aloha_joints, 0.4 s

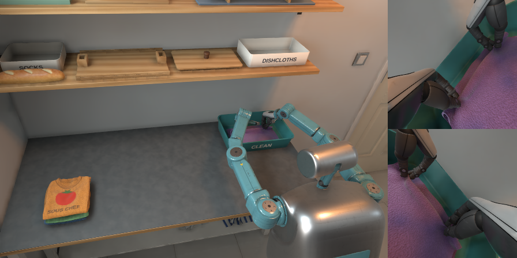R joints 114 6 -76 39 66 -63 21, 809 -81 844, 4 0 -100, 97 23 4, 1, tips 15 37 126, 22 53 126, 2 52 127. L joints 113 8 -74 41 65 -64 19, 807 95 843, 3 0 -100, -97 24 -3, 1, tips 13 -37 126, 19 -53 126, 4 -53 127. Torso joints 80. Base. Camera -411 740 1950, 73 -22 -64, -23 -97 7
[1.966, 0.141, -1.284, 0.716, 1.138, -1.125, 0.336, 0.01, 0.013, -0.037, 0.126, 0.019, -0.053, 0.126, 0.004, -0.053, 0.127, 1.985, 0.101, -1.328, 0.678, 1.154, -1.105, 0.365, 0.01, 0.015, 0.037, 0.126, 0.022, 0.053, 0.126, 0.002, 0.052, 0.127, 0.080, 0.000, 0.000, 0.000]

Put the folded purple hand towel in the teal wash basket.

[1.987, 0.163, -1.280, 0.769, 1.105, -1.113, 0.371, 0.00, 0.017, -0.063, 0.116, 0.019, -0.039, 0.120, 0.005, -0.042, 0.121, 2.008, 0.124, -1.326, 0.735, 1.119, -1.097, 0.401, 0.00, 0.017, 0.061, 0.117, 0.020, 0.038, 0.120, 0.004, 0.042, 0.122, 0.080, 0.000, 0.000, 0.000]
